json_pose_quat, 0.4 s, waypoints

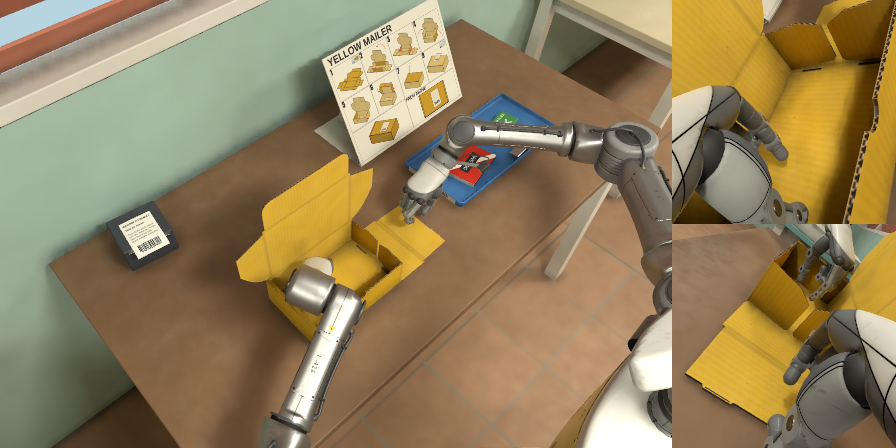R 652 -266 806, 0 17 -98, 5 98 17, 18, tips 16 26 122, 17 75 123, 7 47 80, -11 43 71. L 659 50 812, 0 0 -100, -67 74 0, 27, tips 14 -20 134, 17 -81 135, 7 -47 80, -11 -44 71. Base. Camera 187 486 1901, 43 -43 -79, -71 -70 0
{"right": {"position": [0.652, -0.266, 0.806], "rotation": [0.001, -0.024, -0.996, -0.087], "gripper": 0.018, "thumb": [0.016, 0.026, 0.122], "index": [0.017, 0.075, 0.123], "middle": [0.007, 0.047, 0.080], "ring": [-0.011, 0.043, 0.071]}, "left": {"position": [0.659, 0.050, 0.812], "rotation": [0.000, -0.360, 0.933, -0.001], "gripper": 0.027, "thumb": [0.014, -0.020, 0.134], "index": [0.017, -0.081, 0.135], "middle": [0.007, -0.047, 0.080], "ring": [-0.011, -0.044, 0.071]}, "base": [0.000, 0.000, 0.000]}

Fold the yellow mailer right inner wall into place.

{"right": {"position": [0.651, -0.263, 0.785], "rotation": [-0.001, -0.028, -0.996, -0.084], "gripper": 0.019, "index": [0.017, 0.074, 0.124], "ring": [-0.010, 0.043, 0.071]}, "left": {"position": [0.661, 0.051, 0.790], "rotation": [-0.001, -0.356, 0.935, 0.000], "gripper": 0.028, "thumb": [0.013, -0.020, 0.134], "index": [0.016, -0.081, 0.135], "middle": [0.007, -0.047, 0.081], "ring": [-0.010, -0.044, 0.071]}}
